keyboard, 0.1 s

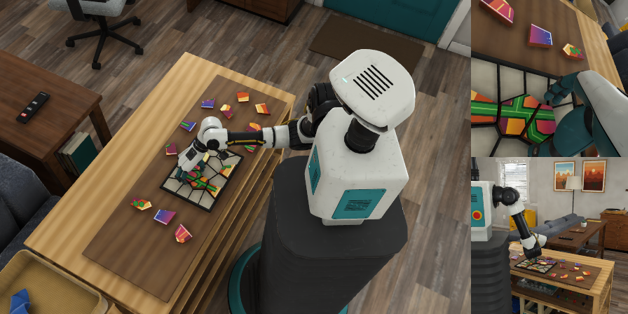R -140 1386 803, -1 100 1, -80 -1 -60, 68, tips 15 2 125, 24 83 126, 7 86 125, -10 41 57, -22 41 51. Base. Camera 1428, 1 84 54, 100 -2 0

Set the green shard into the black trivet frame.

> d1 r10 w1 e1 z2 thumb 0 2 0 middle 0 -1 0 ring 0 0 1
